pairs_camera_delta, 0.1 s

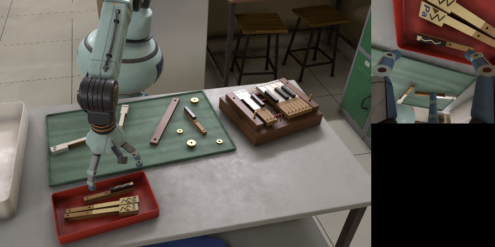R -201 108 1059, -5 69 73, -100 2 -9, 137, tips 0 -77 147, 67 39 146, -65 38 146. Base. Camera 818, 1 -78 -63

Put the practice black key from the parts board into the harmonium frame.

position x=+10 y=-9 z=+9 rotation rx=-0.1 ry=-6.0 rz=-6.9 grip=-18 thumb thumb_x=+0 thumb_y=+3 thumb_z=+0 index index_x=-11 index_y=-7 index_z=+0 middle middle_x=+11 middle_y=-6 middle_z=+0 | base forward=+0 left=+0 turn_left=+0.0
